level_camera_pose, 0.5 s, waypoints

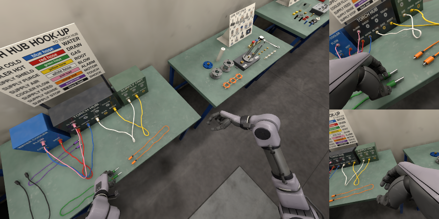R 242 595 198, -63 72 -28, -27 14 95, 23, tips 15 28 124, 22 66 125, 5 66 125, -11 40 66, -27 38 59. L -314 833 -53, 10 99 11, 57 3 -82, 23, tips 15 -28 124, 22 -66 126, 5 -66 125, -11 -40 66, -27 -37 59. Base. Head 0 64. Camera 873, 0 90 44, 100 0 0
R561649299437572472473514595023t500500500i500500500m500500500r500500500l500500500 L421708237510599511557503418023t500500500i500500500m500500500r500500500l500500500 B500500500 E500500

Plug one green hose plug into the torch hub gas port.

Rt500499500i501500500 L424714238510599511557503418023r500500499l500500499
